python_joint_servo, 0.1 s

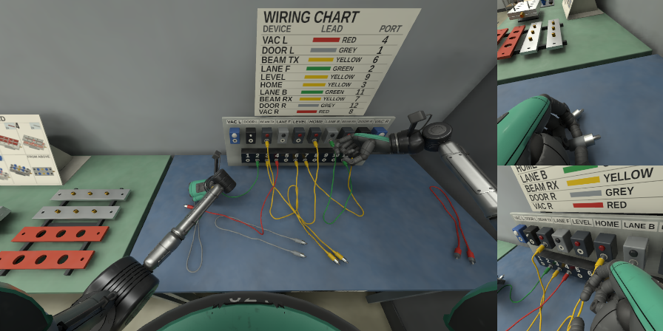R joints 21 53 -8 86 103 -72 2, 484 -295 222, -22 72 -66, 97 25 -6, 12, tips 17 28 106, 17 66 108, 6 44 74, -10 41 66, -21 39 59. L joints 21 8 -34 80 -28 -97 136, 511 195 14, 47 6 -88, 14 -99 1, 1, tips 18 -35 105, 19 -57 107, 7 -44 69, -10 -40 61, -21 -40 55. Torso joints 385. Base. Head 0 45. Camera 89 0 595, 70 0 -72, 0 -100 0
right.servo_j([0.358, 0.931, -0.136, 1.493, 1.794, -1.260, 0.034])
right.gripper.move(0.012)
right.move_thumb(0.017, 0.028, 0.106)
right.move_index(0.017, 0.066, 0.108)
right.move_middle(0.006, 0.044, 0.074)
right.move_ring(-0.010, 0.041, 0.066)
right.move_little(-0.021, 0.039, 0.059)
left.servo_j([0.365, 0.131, -0.596, 1.391, -0.487, -1.696, 2.368])
left.gripper.move(0.001)
left.move_thumb(0.018, -0.035, 0.105)
left.move_index(0.019, -0.057, 0.107)
left.move_middle(0.007, -0.044, 0.069)
left.move_ring(-0.010, -0.040, 0.061)
left.move_little(-0.021, -0.040, 0.055)
torso.move(0.385)
base.move(0.000, 0.000, 0.000)
head.move(-0.002, 0.784)

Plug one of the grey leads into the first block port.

right.servo_j([0.359, 0.930, -0.137, 1.491, 1.794, -1.260, 0.033])
right.move_thumb(0.016, 0.027, 0.107)
right.move_ring(-0.010, 0.041, 0.065)
left.servo_j([0.373, 0.140, -0.586, 1.471, -0.485, -1.762, 2.317])
left.gripper.move(0.000)
left.move_thumb(0.019, -0.042, 0.102)
left.move_index(0.020, -0.049, 0.104)
left.move_middle(0.007, -0.044, 0.066)
left.move_ring(-0.010, -0.040, 0.058)
left.move_little(-0.021, -0.040, 0.053)
head.move(-0.001, 0.782)
